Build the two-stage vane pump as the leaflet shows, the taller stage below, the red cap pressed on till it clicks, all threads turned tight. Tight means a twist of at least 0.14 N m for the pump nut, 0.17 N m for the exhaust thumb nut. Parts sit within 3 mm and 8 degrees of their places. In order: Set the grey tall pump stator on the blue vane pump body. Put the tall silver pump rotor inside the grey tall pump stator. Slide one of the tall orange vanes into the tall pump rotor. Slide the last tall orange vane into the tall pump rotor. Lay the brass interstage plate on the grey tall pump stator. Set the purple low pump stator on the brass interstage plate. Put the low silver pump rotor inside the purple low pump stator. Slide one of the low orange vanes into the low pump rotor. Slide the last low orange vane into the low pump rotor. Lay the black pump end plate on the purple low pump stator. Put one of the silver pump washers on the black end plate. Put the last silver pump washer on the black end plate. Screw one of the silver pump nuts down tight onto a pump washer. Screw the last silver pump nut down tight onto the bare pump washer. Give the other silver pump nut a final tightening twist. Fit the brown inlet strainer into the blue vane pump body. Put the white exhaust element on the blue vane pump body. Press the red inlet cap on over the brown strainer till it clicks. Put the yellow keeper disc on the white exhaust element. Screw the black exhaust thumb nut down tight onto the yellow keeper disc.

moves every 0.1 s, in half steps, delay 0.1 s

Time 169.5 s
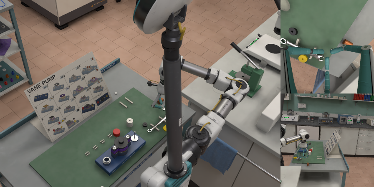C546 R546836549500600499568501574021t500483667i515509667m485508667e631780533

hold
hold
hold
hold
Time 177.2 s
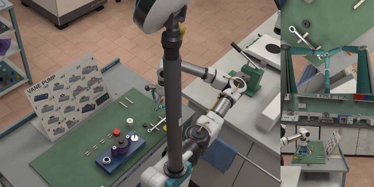C546 R540831542500600500531500595011t500487667i509505667m489506668e628780535

R432460402500380500500e421486543
R431462401499378498500e411480544
R431462401499378498500
R433462400499378498500
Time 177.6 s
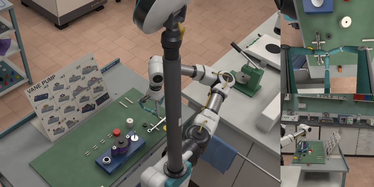C546 R529825527500600500464500593011t500487667i509505667m489506668e614778543

R433462400500380500500
R433462400500380500500e384478531
R433462400498378501500
R433462400498378501500
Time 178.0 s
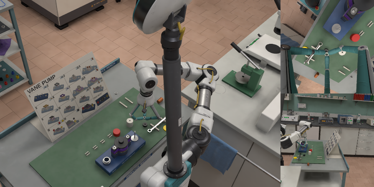C546 R518819512500600501414500550011t500487667i509505667m489506668e594774550

R433464400499378498500
R434474401499384498500e364482501
R435488406500396500500
R445506418500420500500
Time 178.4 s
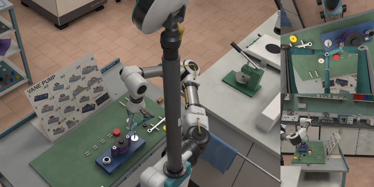C546 R507814496500600500401500486011t500487667i509505667m489506668e571770552

R458524436498452501500
R474528457
R488520476498492501500
hold
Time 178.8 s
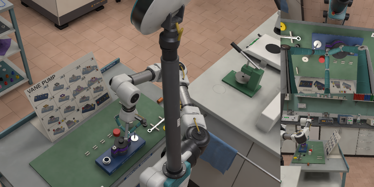C546 R500818486500600500409500459011t500487667i509505667m489506668e555770551

hold
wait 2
R499502496
R499504496i499500500m502500499
R499508496
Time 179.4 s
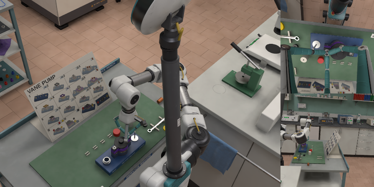C546 R500818486500600500409500458011t500487667i509505667m489506668e554771551

R499508496
R500510497m502499499
R500510497
hold
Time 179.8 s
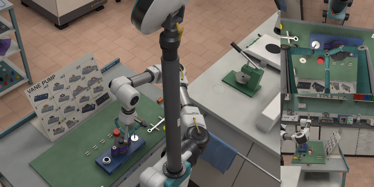C546 R500820486500600500409500458011t500487667i509505668m490506667e554772551

hold
Rm501499499
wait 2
R500500497494500505500t500503499i496498498m504498498
R500498497488508510500t500503498i495497497
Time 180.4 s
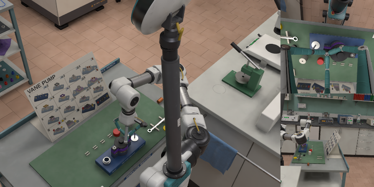C546 R500821486500600500409500458011t500487667i509505668m490506667e554773551

R500498497487550509500t500504498m504497498
R499498498490596503500e546496508
R499500498490632495500t500503499
R499498498491648492500
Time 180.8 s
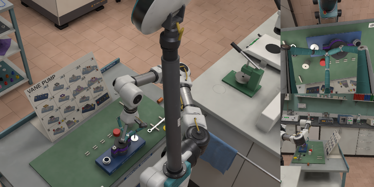C546 R499821485495600494401494488009t500488666i509505667m491506667e560774552

R499498498491654492500e526474499
R499500498492656491500
R502500499492656491500
R502500499491656489500e526476499
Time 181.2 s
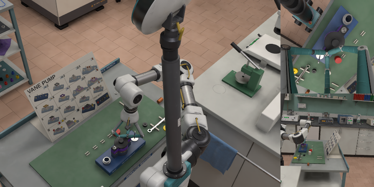C546 R499821486494600494426500567010t500488667i509505667m490506667e563769552

R502498499489656491500
R502498496489656491500
R502498496492656491500e521474497
R502498496492656491500
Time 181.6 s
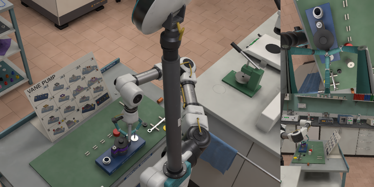C546 R499821486494600493503507600010t500488667i509505667m491506667e565765551

R502498496492656491500
R502500496491656489500e519474494
R502500496491658489500
R502498496491658489500
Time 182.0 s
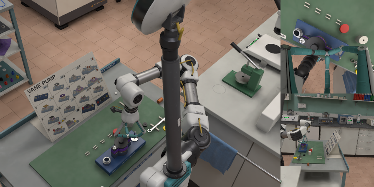C546 R500821486494600493579508561010t500488667i509505667m491506667e567761550

R500498494492658491500
R500498494492656491500e519474494
R500498494492656491500
R499498496491656489500
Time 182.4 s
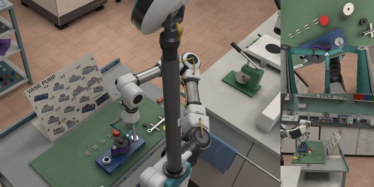C546 R500821486494600494598504478009t500488667i509505667m491506667e569756549

R499498496491656489500e516472491
R499500496491656489500
R499498496492656491500
R499498496491656489500e514472488
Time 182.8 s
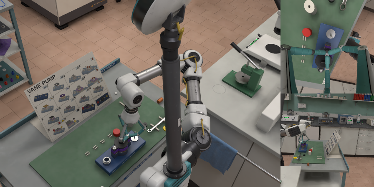C546 R500821485494600494547497412009t500488667i509505667m491506667e570751548

R497498497491656489500
R497498497491650489500t500502499i496499498m502497499
R499498496495610494500t500501500i499500500m501499500
Rt500499500i501500500m500501500
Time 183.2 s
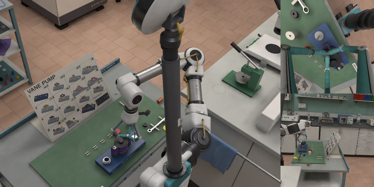C546 R500821485494600494464492407010t500488667i509505667m491506667e572746546

R500500497499526498500t500499500i501500500m499501500
R500500497t500498500i502501500
Ri501501500
R500498497500492500500
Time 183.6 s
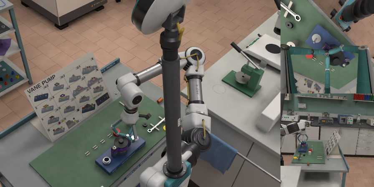C546 R499821485494600494448492415013t500486667i511505668m490507667e572745545

R500494497503454503500t500501500e505510503
R500488497505410506500
R500488497506378508500
R500490497508362509500e502528512
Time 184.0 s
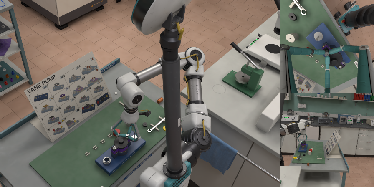C546 R500820485494600493475492404013t500486667i511506668m490507667e572745546

R499494498511356509500
R499494498511354509500i501501500m499501500
R500494497511354509500i502501500m498501500
R502496499508354509500t500499500e500536513
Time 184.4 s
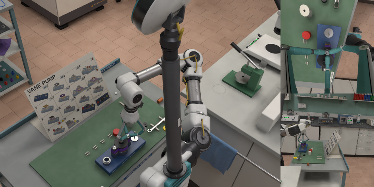C546 R500820485494600494552498414014t500486667i512506668m489507667e571750547

R502496499508354509500
R502494499508354509500m499500500
R499496498509354511500e497532508
R499496498509354511500
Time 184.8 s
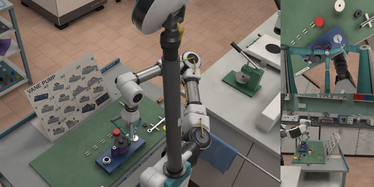C546 R500819485494600493598504479017t500485667i513507668m488508667e569755549

R500498497509354511500e498530507
R502498496509354508500i500501499
R500498497509354508500e497530508
R500498497509354508500i500501500
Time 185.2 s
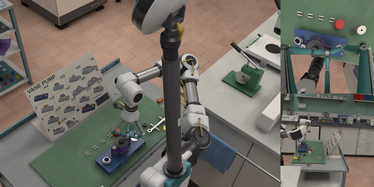C546 R500819486494600494582508557017t500485667i513507667m487508667e567759550

R500498497508354509500
R500498497508354509500e497530505
R499498496508354509500
R500498497509352511500
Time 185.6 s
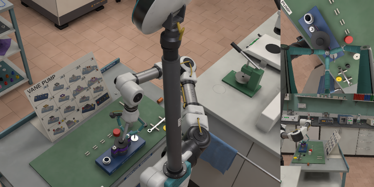C546 R500819486494600494515507599017t500485667i513508667m487508667e565764551

R500498497509352511500e495532504
R500498497508354509500
R500498497509354508500e495526504
R499498496509354508500
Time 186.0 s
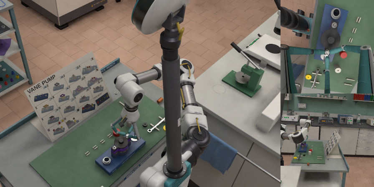C546 R500819486494600493430501572017t500485667i513508667m487508667e563769552

R500498497509354511500
R500498497508360509500e497528503
R500498497505398506500
hold
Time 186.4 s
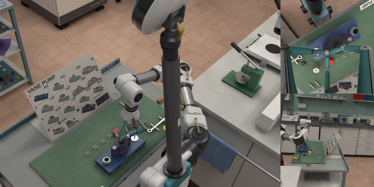C546 R500819486494600493401495511017t500485667i513508667m487508667e561772552

hold
hold
hold
hold
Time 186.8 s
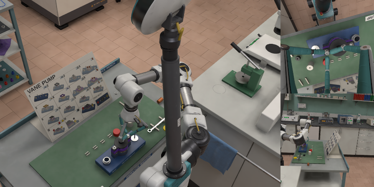C546 R500819486494600493400494494017t500485667i513508667m487508667e561773552

R500502497
R500506497t500502500i498498500m502499500
Rt500504500i496497500m504497500
Rt500504500i496498500
Rt500504500i496498500m504497500
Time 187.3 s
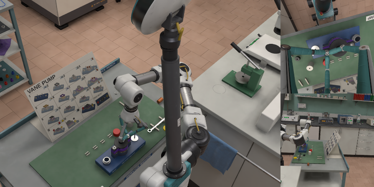C546 R500820486494600493400494494011t500488667i510506667m490506667e561774552

Rt500504500i496498500m504498500
Rt500500501i499500500m501500500
Rt500501499i496498497m503498498
Rt500502498i495497496m505497496
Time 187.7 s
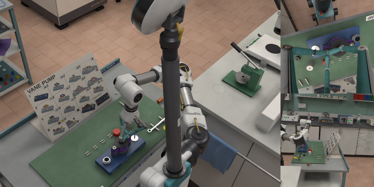C546 R500820486494600493400494494008t500491667i509505669m491505668e561774552

R500500497500506500500m504498497
R500500497499544498500t500501500i496498498m504499498
R500498497496588495500
R500498497494622492500e521480500
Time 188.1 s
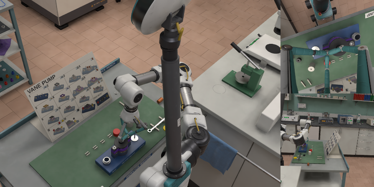C546 R500820486494600494400495506007t500491666i509505668m491505667e561774552

R500500497492638491500t500501499i496497497
R500500497492644491500t500502499m505498498
R500500497492646491500i495497497e520478499
R502498496492646491500m505498498
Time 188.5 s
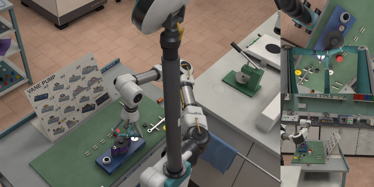C546 R500820486494600494431501573007t500491666i509505668m491504667e563770552

R500498494492646491500
R500498494492646491500e520476499
R499500496492648491500
R499498496492648491500
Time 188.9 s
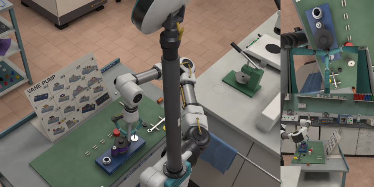C546 R500820486495600494506507600007t500491666i509505667m491504667e564766551

R499498496492646491500e521476497
R499498496492646491500i496497498
R499498496492646491500
R499500496492646491500e519474494
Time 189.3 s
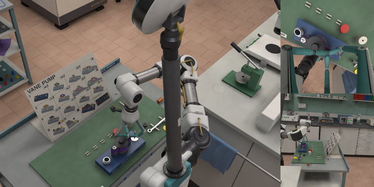C546 R500820486495600494577508563007t500491666i509505667m491505668e566761551

R499500496492648491500
R499500496492648491500
R497500497492646491500
R497498497492646491500m505498497e519476494
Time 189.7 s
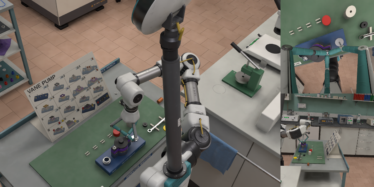C546 R500820486494600493599505486007t500491666i509505667m491505668e568757550

R499500498492646491500
R499498498492646491500
R499500498492646491500t500502499e519474492
R499500498491648489500
